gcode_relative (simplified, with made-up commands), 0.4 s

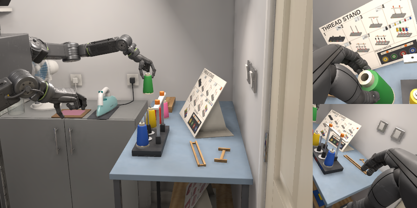R 409 -191 1141, 6 47 -88, 79 52 33, 57, tips 13 5 105, 20 74 105, 6 74 106, -8 34 56, -18 33 50. L 551 477 1129, 12 -21 -97, -87 -50 0, 33, tips 13 -15 105, 20 -61 106, 5 -61 105, -9 -35 47, -18 -35 43. Base. Camera 840 -1260 1449, -14 96 -25, 99 13 -3

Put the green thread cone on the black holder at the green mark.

T1 G91 G1 X0.1 Y0.7 Z0.1
T2 G91 G1 X0.2 Y0.8 Z-0.4 A0.0 B0.0 C0.0 S18.5
M100 (base) -5.9 -15.1 0.0
